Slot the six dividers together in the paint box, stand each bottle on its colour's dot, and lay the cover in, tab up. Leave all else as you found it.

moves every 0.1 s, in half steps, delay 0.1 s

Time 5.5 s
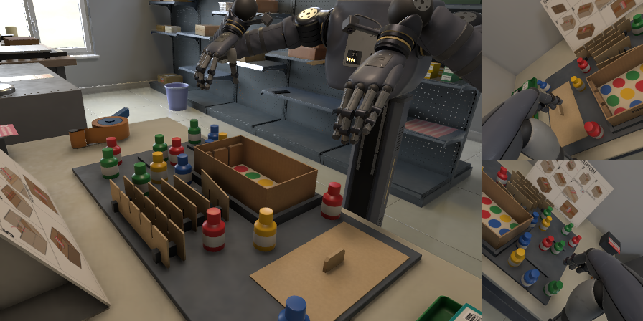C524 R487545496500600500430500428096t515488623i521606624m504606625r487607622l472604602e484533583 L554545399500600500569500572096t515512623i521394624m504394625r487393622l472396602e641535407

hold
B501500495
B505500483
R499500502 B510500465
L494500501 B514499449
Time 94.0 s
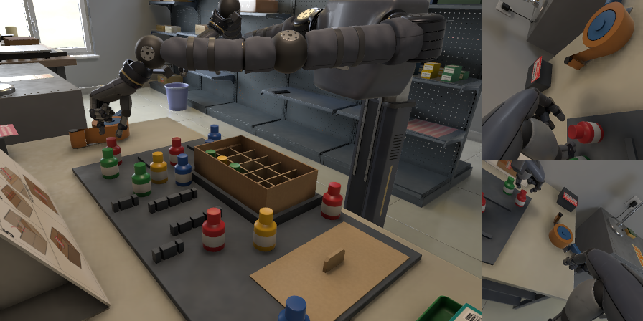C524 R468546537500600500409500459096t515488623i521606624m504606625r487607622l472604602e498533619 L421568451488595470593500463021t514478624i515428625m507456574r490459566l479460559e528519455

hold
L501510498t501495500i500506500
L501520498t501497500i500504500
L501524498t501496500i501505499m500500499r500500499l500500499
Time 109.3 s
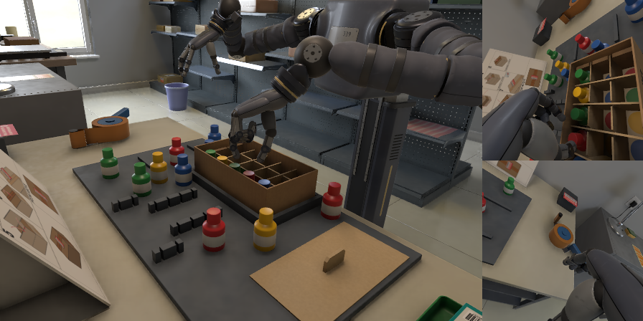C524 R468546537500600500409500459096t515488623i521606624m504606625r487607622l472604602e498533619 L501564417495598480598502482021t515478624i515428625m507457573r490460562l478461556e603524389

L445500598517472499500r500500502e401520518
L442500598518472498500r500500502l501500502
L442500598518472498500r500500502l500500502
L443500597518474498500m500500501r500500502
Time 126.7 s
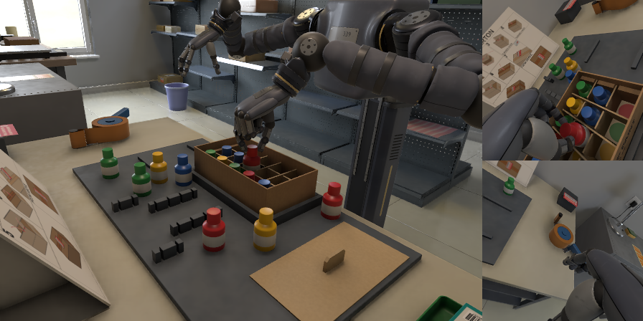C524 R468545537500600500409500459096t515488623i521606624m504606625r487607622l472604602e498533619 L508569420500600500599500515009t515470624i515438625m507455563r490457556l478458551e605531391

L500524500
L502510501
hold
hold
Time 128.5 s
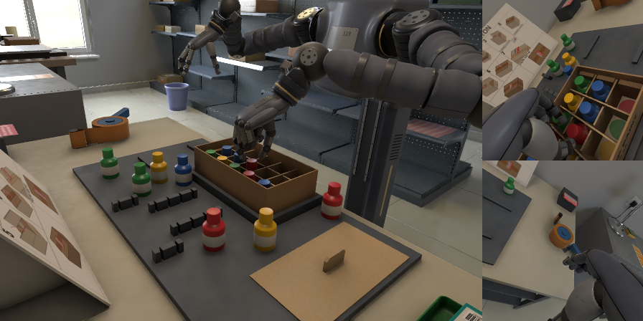C524 R468546537500600500409500459096t515488623i521606624m504606625r487607622l472604602e498533619 L508566415500600500599500515017t515476624i515431626m507456564r490457557l478458552e607528390

L511482397m499500506r500503504l501502505
L511494390m499500506r500502505l500501503
L513500391m500501505r500501505l500500503
L512500392r500499503l500500502
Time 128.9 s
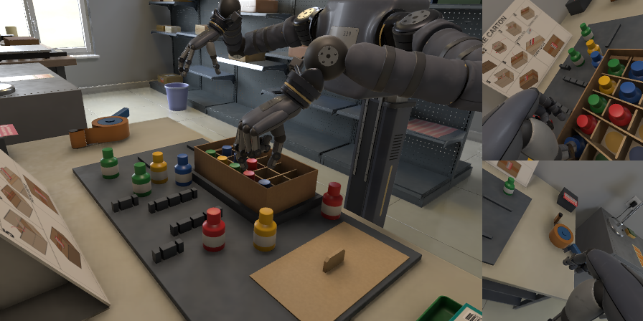C524 R468545537500600500409500459096t515488623i521606624m504606625r487607622l472604602e498533619 L511564390500600500599500515022t515479624i515427626m506457573r490460564l478460557e614524389

L510502391m500500502r500500503l501501503
L510506398
L507518428
L504530462
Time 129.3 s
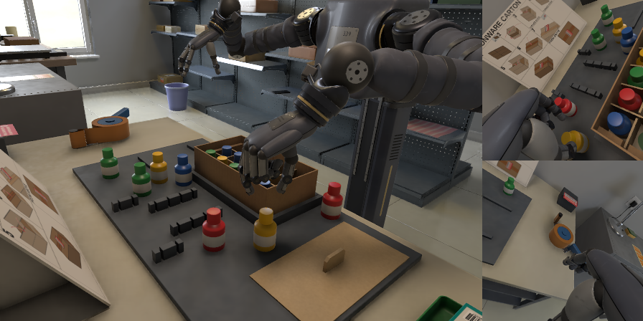C524 R468545537500600500409500459096t515488623i521606624m504606625r487607622l472604602e498533619 L512566373500600500599500515022t515479624i515427626m506456574r490460566l479461559e614524389

L501524488
hold
hold
hold
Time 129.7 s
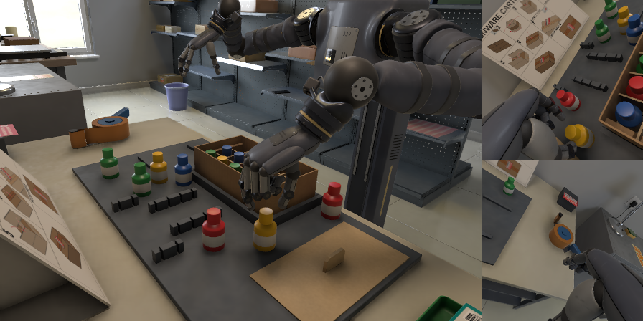C524 R468545537500600500409500459096t515488623i521606624m504606625r487607622l472604602e498533619 L513569371500600500599500515022t515479624i515427626m506456574r490460566l479461559e614525389

L500508500t500496500i500505500
L500518500t500489500i500511500
L502522501t500496500i500505499r500500499
L500518500i500503499r499500500
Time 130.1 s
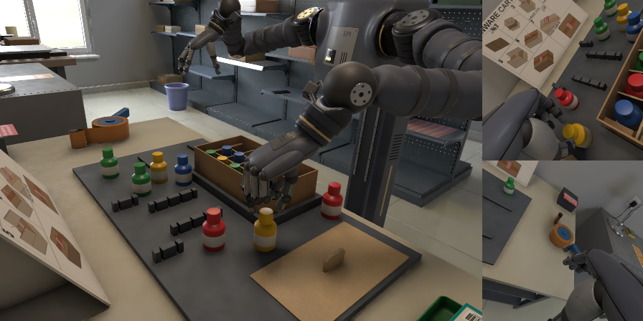C524 R468545537500600500409500459096t515488623i521606624m504606625r487607622l472604602e498533619 L513572371500600500599500515012t515472624i515435625m506456574r490460566l479461559e614526390

Lt500497500i500504500
Lt500497500i500503500
L502500501t500496500i500503500
L502498501i500503499
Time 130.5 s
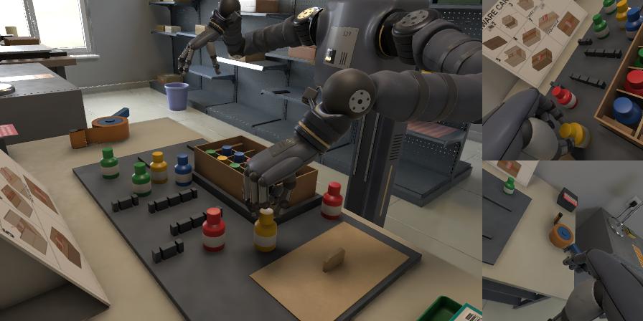C524 R468545537500600500409500459096t515488623i521606624m504606625r487607622l472604602e498533619 L513573371500600500599500515010t515471625i515436626m506456574r490460566l479461559e614526390

L500484500t501493498i501507498m500500498r500499498l500500498
L500464500t501490497i502511497m500500497r501500497l501500497
L500434500t501490497m500500497e498480496
L499414504t501489497i502512497m500500497r500500497l501499497e496472495
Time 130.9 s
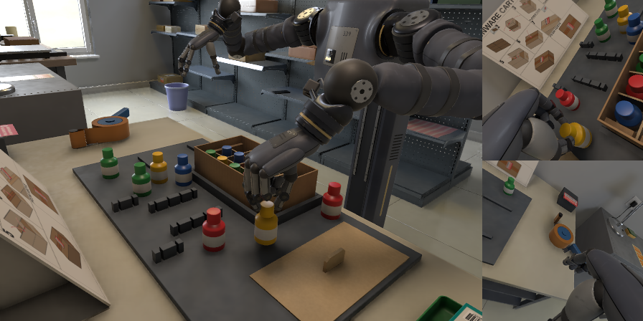C524 R468546537500600500409500459096t515488623i521606624m504606625r487607622l472604602e498533619 L513566371500600500599500515009t515471624i516437625m506456571r490460563l479461557e614524389

L500410522i501511497m500500497r500500497
L503420543m500500497r500500497l500500498
L507450569m500500497r500500497l500500498
L508480589
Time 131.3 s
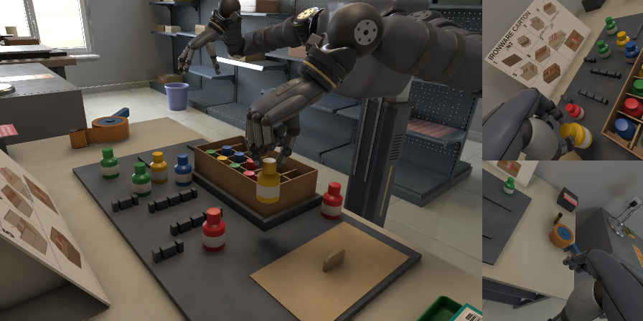C524 R468545537500600500409500459096t515488623i521606624m504606625r487607622l472604602e498533619 L513549382500600500599500515009t515471624i515438625m506456567r490460559l479460554e614520389

L507498601m500500497r500499497l500499498
L506500603
L506500600m500500497
L506502593m500499498r499499499l500499499
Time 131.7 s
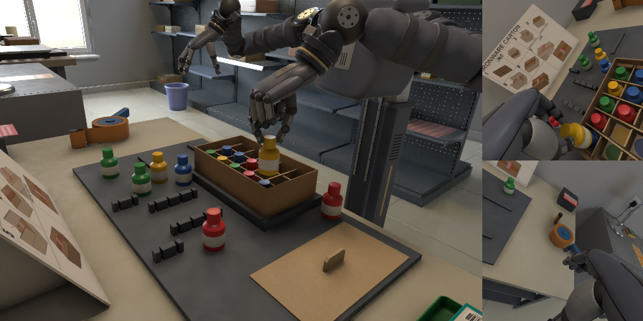C524 R468545537500600500409500459096t515488623i521606624m504606625r487607622l472604602e498533619 L515549401500600499599500515009t515471624i515438625m507456564r491459557l479459552e615520389

L505510568
L502516540
L501512517r500498499
hold
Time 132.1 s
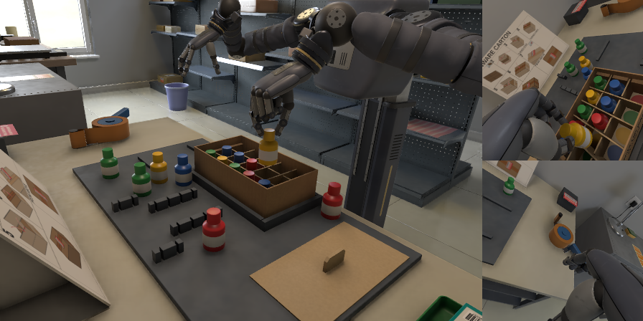C524 R468545537500600500409500459096t515488623i521606624m504606625r487607622l472604602e498533619 L515552411500600500599500515009t515471624i515438625m507455563r490458556l478458551e614521389

hold
hold
L500502500501500503500
L500506500499500504500
L500520500498500503500
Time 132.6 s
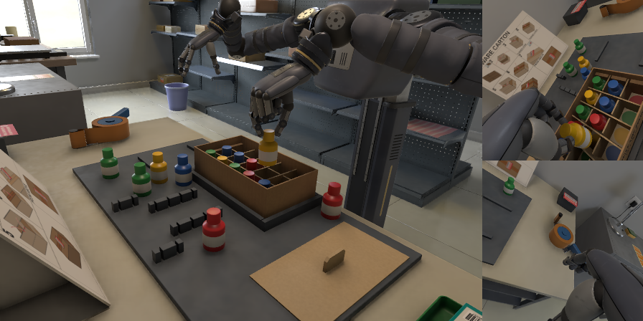C524 R468546537500600500409500459096t515488623i521606624m504606625r487607622l472604602e498533619 L515552411499600500599501515009t515471624i515438625m507455563r490457556l478458551e614521389

L500536500
L500556500
L500566500
L500564500
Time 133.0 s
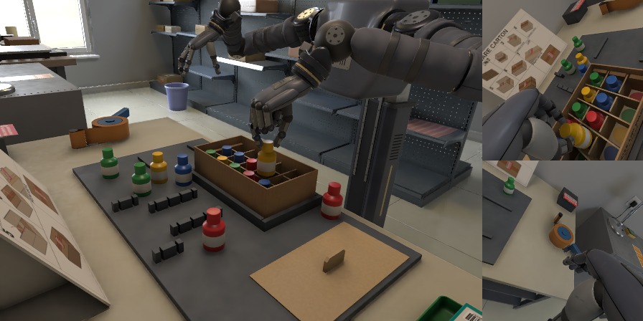C524 R468546537500600500409500459096t515488623i521606624m504606625r487607622l472604602e498533619 L515563411498600499599502515009t515471624i515438625m507455563r490457556l478458551e616524389

L500556500
L500540500
L500522500
L500508500
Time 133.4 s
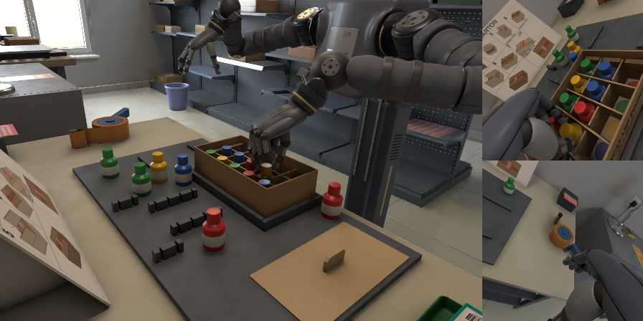C524 R468545537500600500409500459096t515488623i521606624m504606625r487607622l472604602e498533619 L515572411498600499599502515009t515471624i515438625m507455563r490457556l478458551e617526390

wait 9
Lt500494499i501507498
L500500500t500499500i500501500
Lt500501500i500499500
L500496500t500502500i500498500
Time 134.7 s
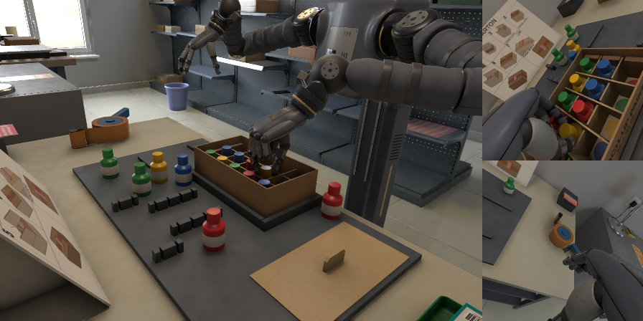C524 R468545537500600500409500459096t515488623i521606624m504606625r487607622l472604602e498533619 L515572411498600499599502515011t515472624i515436626m507455563r490457556l478458551e617526390

L497482501t500503500i500497500
L488468499500498500500t500506500i500493500m500500502r500501501l500501501
L460462502500496500500i500493500m500499504r500501502l500501504e453502498
L428466503500492500500m500502507r500502506l500501503
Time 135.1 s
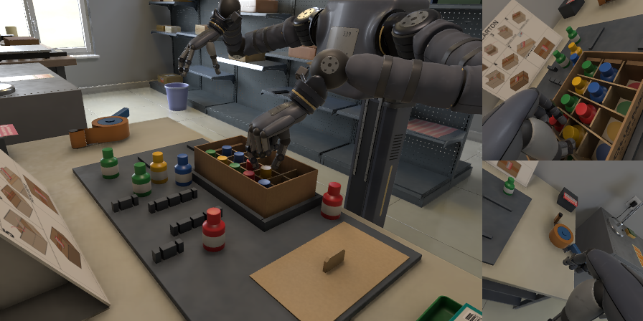C524 R469545537500600500409500459096t515488623i521606624m504606625r487607622l472604602e498533619 L511567411498600499599502516020t515477624i515430626m507455565r490458557l478459553e613526390

L406480505500490500500m500502508r500501504l501501505
L398494505501488498500l501501504
L397498503501488498500m500500503r500502503l501501504
L398498502500488500500m500500502r500502503l500500502
